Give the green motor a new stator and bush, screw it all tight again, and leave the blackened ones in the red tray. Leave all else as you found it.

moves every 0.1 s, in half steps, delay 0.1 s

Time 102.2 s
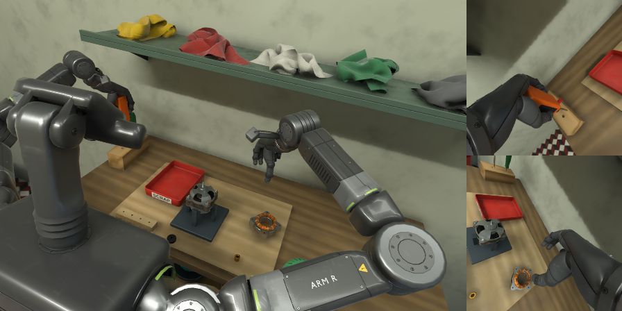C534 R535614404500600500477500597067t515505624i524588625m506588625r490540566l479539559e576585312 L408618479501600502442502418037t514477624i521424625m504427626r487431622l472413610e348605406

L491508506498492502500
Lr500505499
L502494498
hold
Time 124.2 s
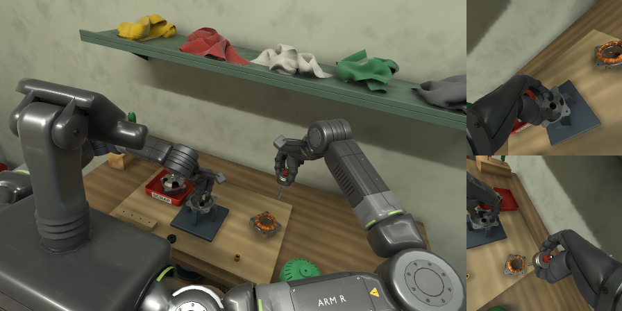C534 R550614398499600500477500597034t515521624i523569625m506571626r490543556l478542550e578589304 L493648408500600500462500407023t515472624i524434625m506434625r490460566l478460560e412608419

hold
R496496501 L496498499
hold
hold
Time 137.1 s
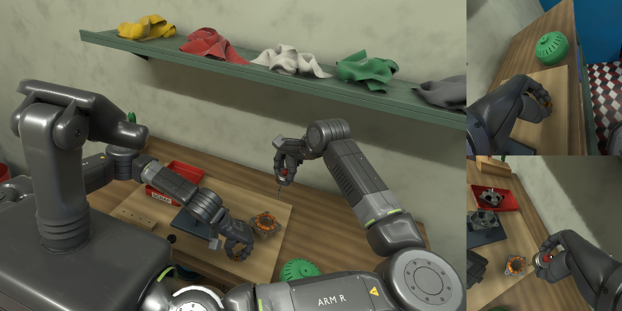C534 R550614398500600500477500597034t515521624i524569625m506571626r490543556l478542550e578589304 L523670370500600500401500486008t515467624i524444626m506445625r490460565l479461559e432622411

Lm500505498r500500497l501500497
Li498508497r500500497
Lt502488496r500500497l500500498
Lr500500497l500500498
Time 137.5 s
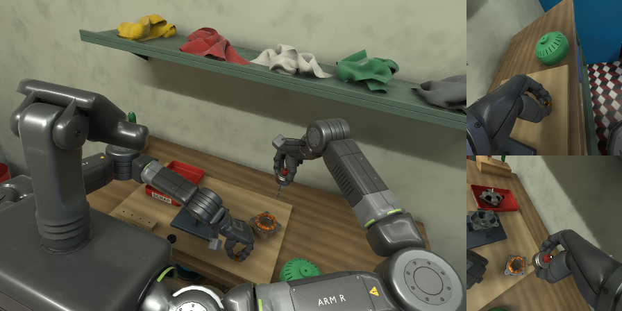C534 R550614398500600500477500597034t515521624i524569625m506571626r490543556l478542550e578589304 L523670370500600500401500486006t514466624i525445626m506445625r490460561l479461556e432622411

hold
L498494500r500499497l500499498
L496478501500498500500
L493460506500494500500
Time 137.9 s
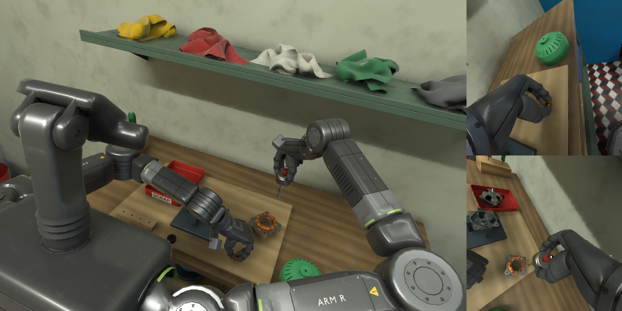C534 R550614398500600500477500597034t515521624i524569625m506571626r490543556l478542550e578589304 L523669371500600500401500486006t515466624i525445626m506445625r490460558l479460553e432622411

L481454518496482499500t503488496r500499499l500499499
L469454537493468497500
L454452554489454496500e457478521
L446446564489446496500i497508497r499498499l500499499
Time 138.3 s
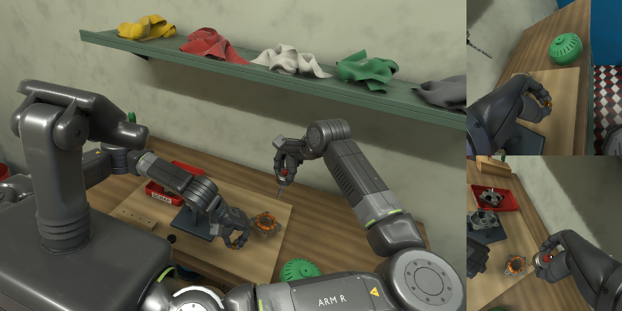C534 R550614398499600500477500597034t515521624i524569625m506571626r490543556l478542550e578589304 L519660376501600496405500469006t515466624i525445626m506445625r490459557l478459552e429619413

L442442565489440494500i497509497
L443440563488440492500t503486495m499506497
L440444567490440492500t503484495i498511496
L435454573490440492500
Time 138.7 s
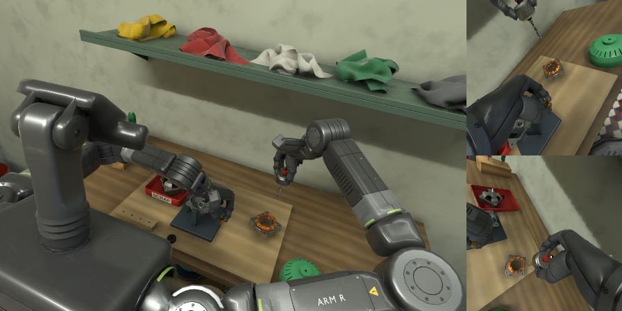C534 R550614399500600500477500597034t515521624i524569625m506571626r490543556l478542550e578589304 L507649389510599490426500433006t515466624i524444626m506445625r490457556l478458551e418614418

L430470576492444489500m500506497e433492514
L429488574494450491500e431500510
L447508558497464495500e446510507
L468522533497476496500
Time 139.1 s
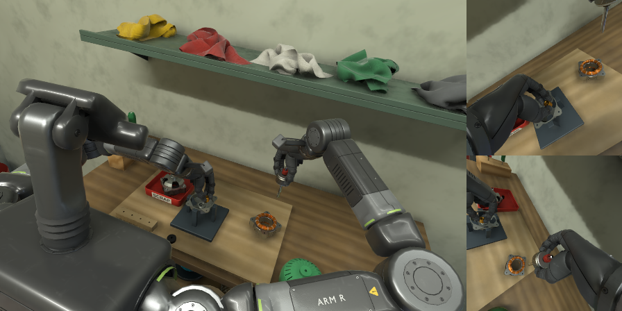C534 R549614399500600500477500597034t515521624i524569625m506571626r490543556l478542550e578589304 L494644405521597490456500410005t515465624i525445626m506445625r490457556l478458551e404613420

L484534513i496512495
L495534503
L498522498502500500500
hold
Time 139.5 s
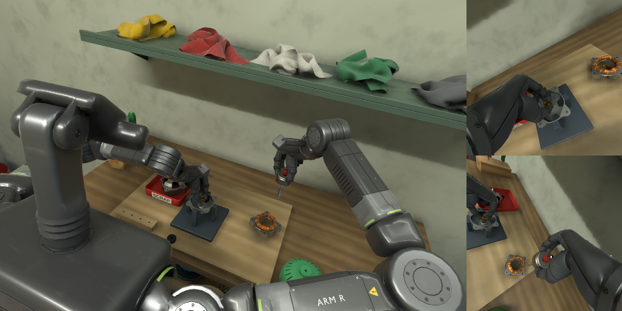C534 R550614398499600500477500597034t515521624i524569625m506571626r490543556l478542550e578589304 L492651408522597490463499407005t515466624i524445626m506445625r490457556l478458551e399617421

hold
L498498498
Rt500523495i498488497m500488496
hold
hold
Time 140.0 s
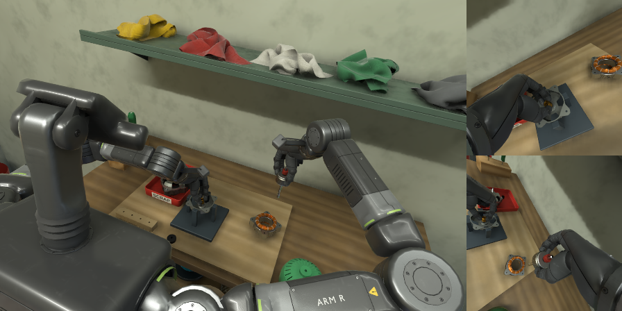C534 R550614398500600500477500597034t514521624i523569625m506571626r490543556l478542550e578589304 L492651408523597491463500407005t515466624i524445626m506445625r490457556l478458551e399618420

L498498498m500505498
hold
Rt503524494i498489497m500488496
hold
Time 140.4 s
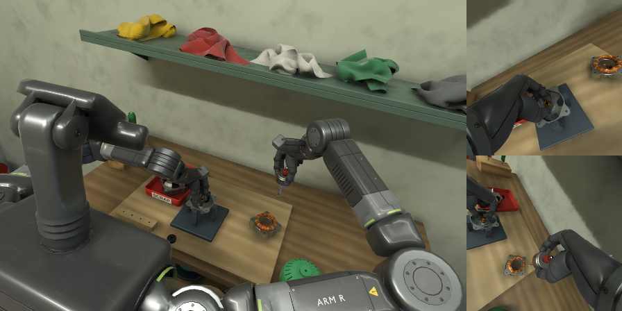C534 R550614398500600500477500597034t513520625i523568625m507571626r490543556l478542550e578589304 L492651408522597491463500407005t515466624i524445626m506445625r490457556l478458551e400618420

hold
L498502498498500498500
L498506500497500496500
L496506501499500496500
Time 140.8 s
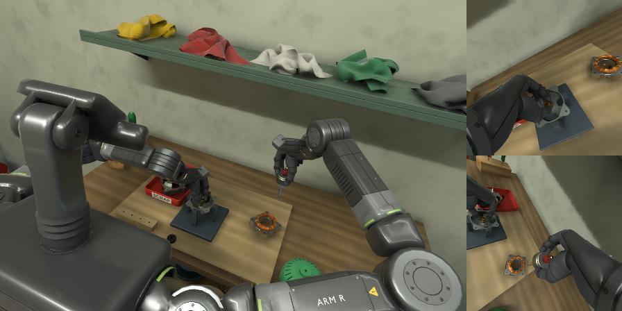C534 R550614398500600500477500597034t514520625i523569625m507571626r490543556l478542550e578589304 L492652408523597491463500407005t515466624i524445626m506445625r490457556l478458551e399618420

L496504499
L494502499
L494502501
L495502503
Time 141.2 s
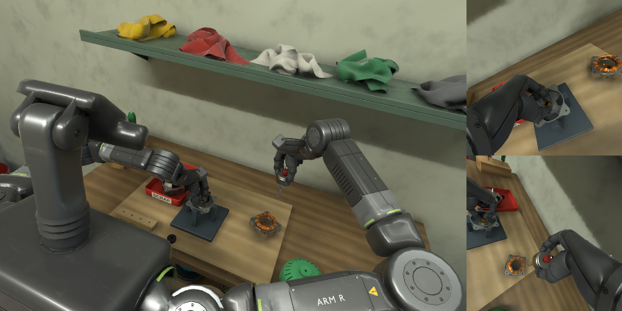C534 R550614399500600500477500597034t514520625i523569625m507571626r490543556l478542550e578589304 L492653408524597490463500407005t515466624i524445626m506445625r490457556l478458551e398620420

L495500503
L494500499500500502500
L494498493501500506500
L497500495504500509500
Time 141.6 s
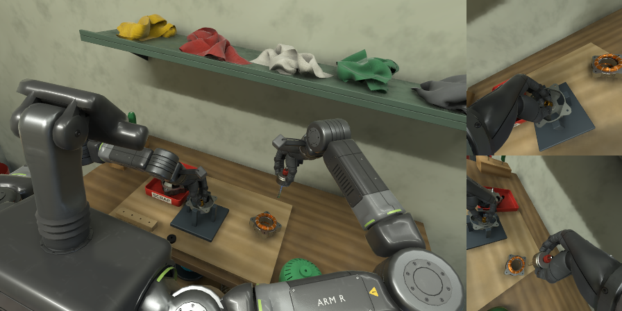C534 R550614398500600500477500597034t514520625i523569625m507571626r490543556l478542550e578589304 L491654408524597490463500407005t516465624i524444626m506445625r490457556l478458551e398620420

L499500496504500511500t501485495i497514494m500504498
L502500500505500515500
Rt504524494i499489497 L502498500508500517500
L502498500508500517500
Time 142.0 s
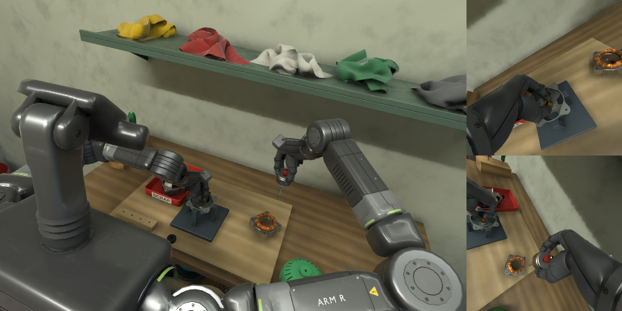C534 R550614398500600500477500597034t514520625i523569625m507571626r490543556l478542550e578589304 L491654408515599494463499407005t515465624i525445626m506445625r490457556l478458551e404617420

L503498495507500515500
L503500495505500513500e530480496
L503500495504500511500
L502500498504500507500
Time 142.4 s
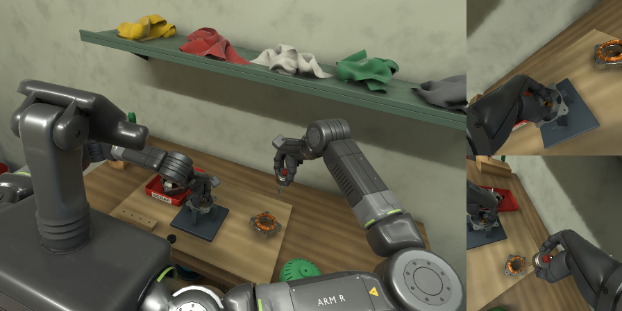C534 R550614399500600500477500597034t515520625i523569625m507571626r490543556l478542550e578589304 L492654408505600498463500407005t514465624i525446625m506445625r490457556l478458551e408614420

L500500498t504485495
hold
L498500498
hold
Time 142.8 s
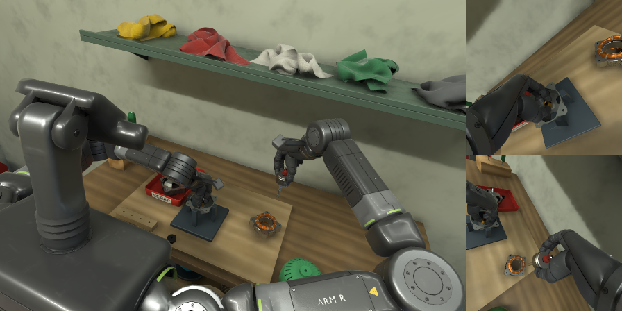C534 R549614398500600500477500597034t515520625i523569625m507571626r490543556l478542550e578589304 L492654408502600499463500407005t514465624i525446625m506445625r490457556l478458551e411613419

hold
Lt502492498i498506498m500503499
Lt500499500i500500501m500501500
Lt500501500i500499500m500499500
Lt500501500i500498500m500498500
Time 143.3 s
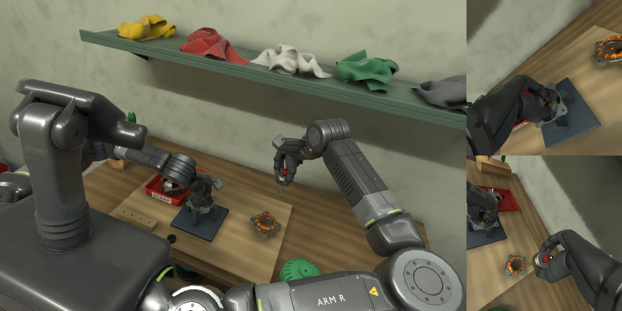C534 R550614398500600500477500597034t515520625i523569625m507571626r490543556l478542550e578589304 L492654408502600499463500407007t514467625i525445626m506444626r490457556l478458551e411613419

Lt500501499i500498499m500497500
Lt500502499i500497499m500496500
Lt501506500i500490500m500489501r500501504l501502502
Li499491500m500488501l500501503
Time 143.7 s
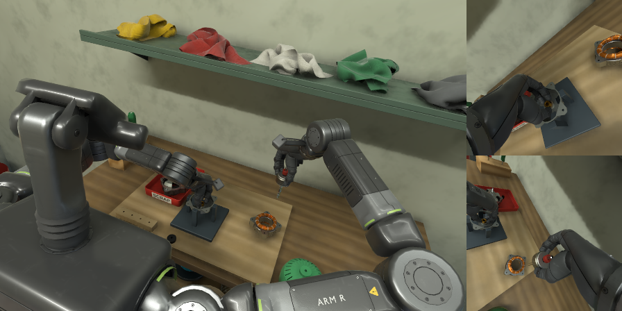C534 R550614398500600500477500597034t515520625i523569625m507571626r490543556l478542550e578589304 L492655408502600499463500407012t514469624i525442625m506442624r490457556l478458551e411613419

Lt501502500i499495500m500488501r500502507l501502506
Lt500499500i499499500m500489502l500500504
Lm501489502r500499503l500500502
Rt501524494m499489496 Lr500500502l500500502
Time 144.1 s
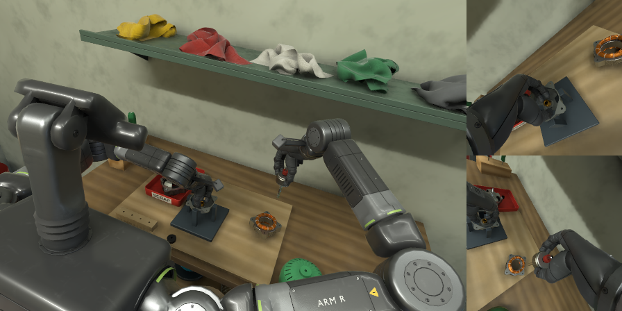C534 R550614398500600500477500597034t515520625i523569625m507571626r490543556l478542550e578589304 L492655407502600499463500407021t515472624i524435625m506437624r490459563l478460557e411613419

Lm501489503r500500502
hold
Lm500489503r500501501l501500501
Lr500501501
hold
Lm500490503l500501501
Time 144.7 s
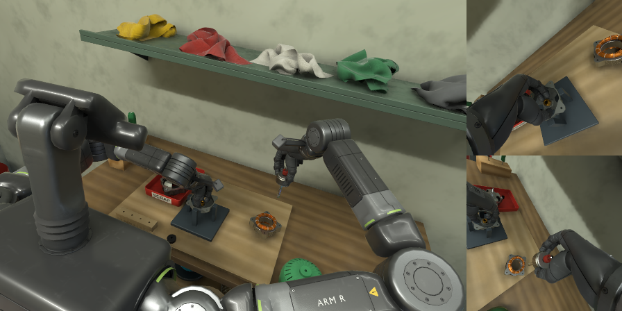C534 R550614398500600500477500597034t514520625i523569625m506571626r490543556l478542550e578589304 L492655407502600499463500407022t515472624i524435625m506435625r490460566l479460559e411613419

hold
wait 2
R472502504500496500500 L496474503
R444510507500492500500 L496452503
R417516511500486500500 L488448509500504500500
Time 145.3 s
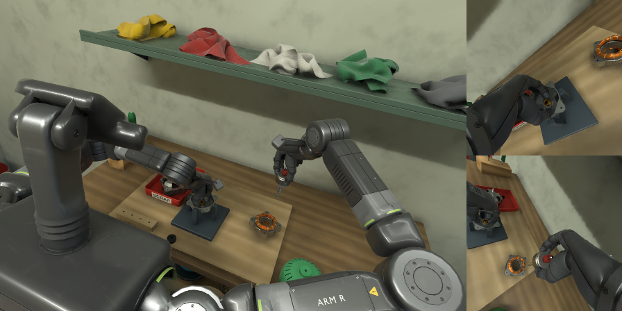C534 R548615399499600500476500597034t514520625i523568625m506571626r490543556l478542550e578589305 L492653407502600499463500407024t515472624i524435625m506431626r490460566l478461560e411612419

R398520513500480500500e490486541 L474462513500508500500m500506499
R385524516500474500500e486484552 L447476531500516500500m500508498
R381526516502470500500e482486561 L422488547500524500500m500507498
R379526517502470500500e479492568 L400496561500532500500
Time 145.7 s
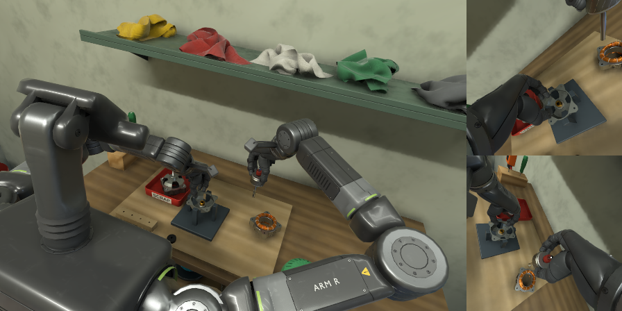C534 R526620402500600500461500592034t514520625i523569625m506571626r490543556l478542550e575585317 L485645413501600499456500410023t515472624i524435625m506432626r490460566l478461560e397609421

R381522516500472500500e474490573 L389498568500538502500
R387520515500474500500e468488574 L384500573500544502500m500501500
R397516515502478500500e466490570 L386500572502546500500
R422520510500484500500e472496555 L394504569502544500500
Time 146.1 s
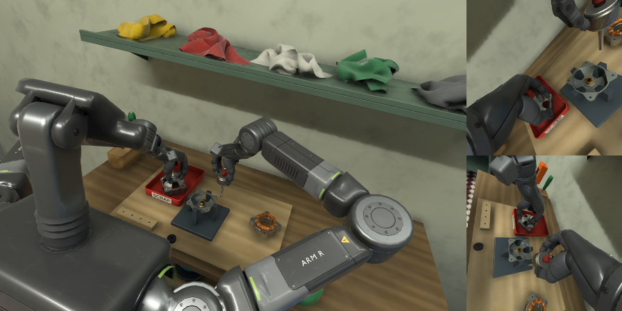C534 R504625406500600500445500583034t514520625i523569625m506571626r490543556l478542550e570583328 L466645425500600499435499424023t515472624i524435625m506434625r490460566l478461560e372611418

R448520507500490502500e481500537 L404504567502536500500
R476528501 L427506554502524502500
R493532497 L449504539502514502500
R502518498 L477500517
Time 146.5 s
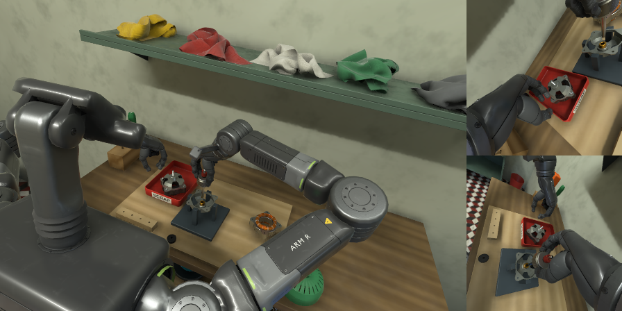C534 R492631408500600500438500579034t514520625i523569625m506571626r490543556l478542550e566583337 L446647439501600500418500442022t515472624i524435625m506435625r490460566l478461560e350613408

R504504497 L493498504500502500500
hold
hold
L500498498
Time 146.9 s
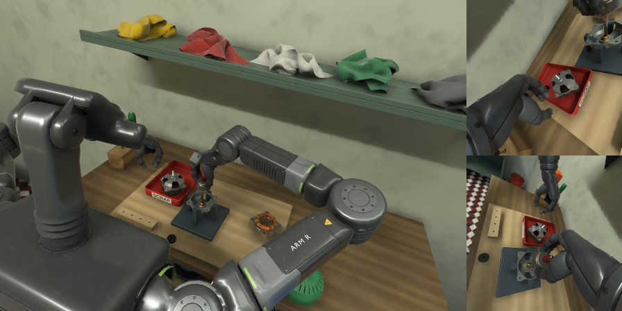C534 R492634408500600500438500579034t514520625i523569625m506571626r490543556l478542550e566585337 L442647442501600500417500445022t515472624i524435625m506435625r490460566l478461560e348613406

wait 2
R504496497
hold
R504496497
hold
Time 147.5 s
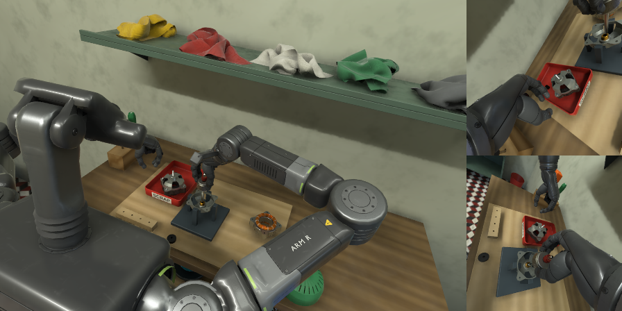C534 R492634408500600500438500579034t514520625i523569625m506571626r490543556l478542550e567585337 L442647442500600500417500445022t515472624i524435625m506435625r490460566l478461560e348613406

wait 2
R500498498500498498500
R496500503499498496500
R495502505
R496504503500500498500
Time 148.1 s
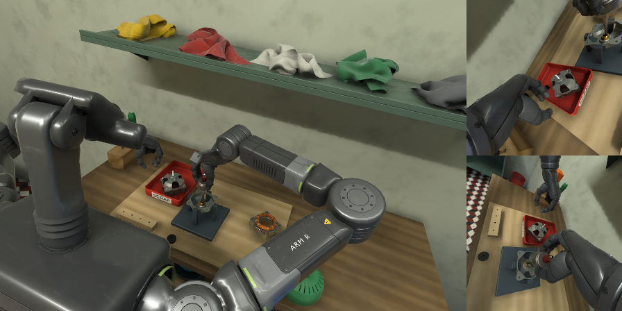C534 R492634408501600499438501578034t514520625i523569625m506571626r490543556l478542550e566585337 L442647442500600500417500445022t515472624i524435625m506435625r490460566l478461560e348613406

R500506498
R501508496
R501508496
R502508498
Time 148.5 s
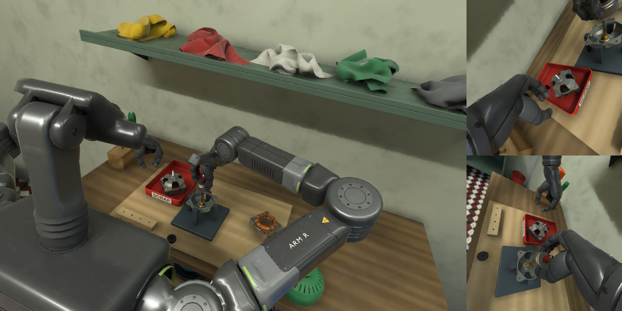C534 R492636408502600499438502578034t514520625i523569625m506571626r490543556l478542550e566585339 L442647442500600500417500445022t515472624i524435625m506435625r490460566l478461560e348613406

R502508498
R500510498
R500508498
R500508498
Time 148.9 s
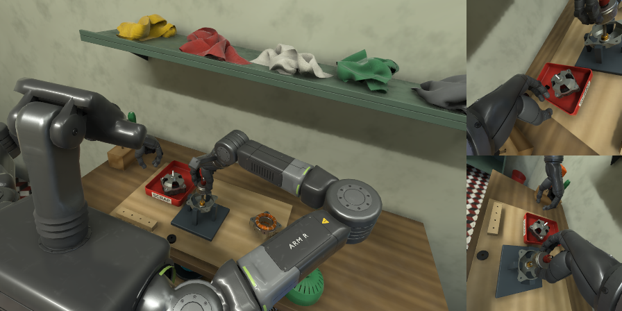C534 R492639408502600499438502578034t514520625i523569625m506571626r490543556l478542550e566587339 L442647442500600500417500445022t515472624i524435625m506435625r490460566l478461560e348613406

R502508498
R502508498
R502508498
R500508498
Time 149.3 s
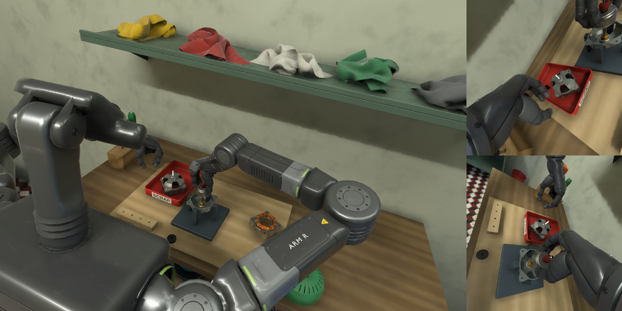C534 R492641409502600499438502578034t514520625i523569625m506571626r490543556l478542550e566588339 L442647442500600500417500445022t515472624i524435625m506435625r490460566l478461560e348613406

R500508498
R499508496
R499508496e500498500
R502508498
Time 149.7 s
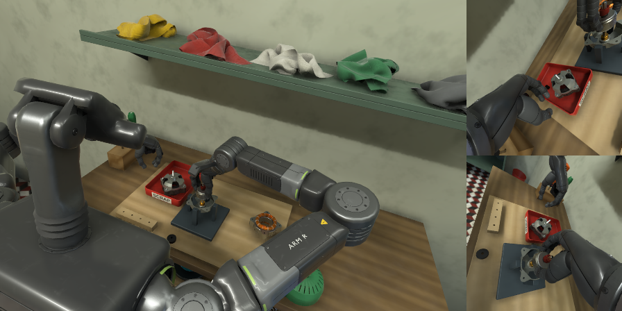C534 R492644408502600499438502578034t514520625i523569625m506571626r490543556l478542550e566589339 L442647442500600500417500445022t515472624i524435625m506435625r490460566l478461560e348613406

R502508498
R500508498
R500508498
R500508498
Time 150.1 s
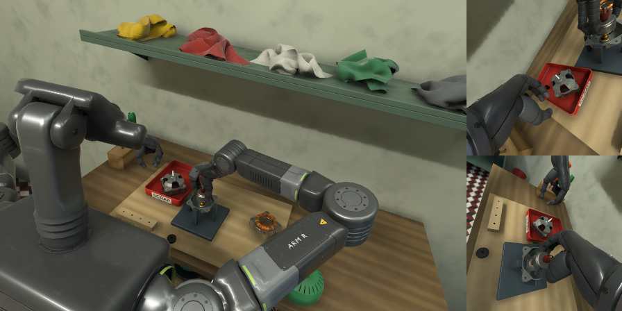C534 R492646409502600499438502578034t514520625i523569625m506571626r490543556l478542550e566589340 L442647442500600500417500445022t515472624i524435625m506435625r490460566l478461560e348614406

R502508498
R502508498
R502506498
hold
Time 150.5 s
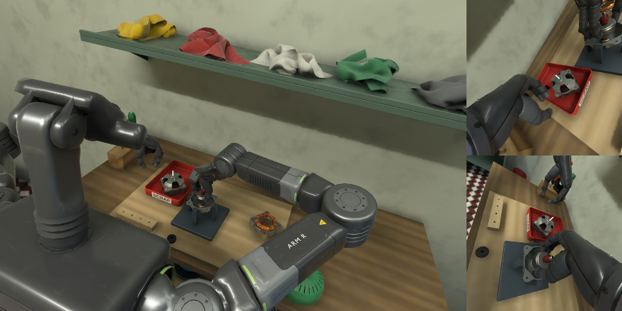C534 R492648409502600499438502578034t514520625i523568625m506571626r490543556l478542550e566590340 L442647442500600500417500445022t515472624i524435625m506435625r490460566l478461560e348614406

hold
R500502498t501514497i499494498m500494498
Rt500501500i500499500m500499500
Rt500499500i500501500m500501500
R502500498t500499500i500502500m500502500
Rt500499500i500502500m500502500
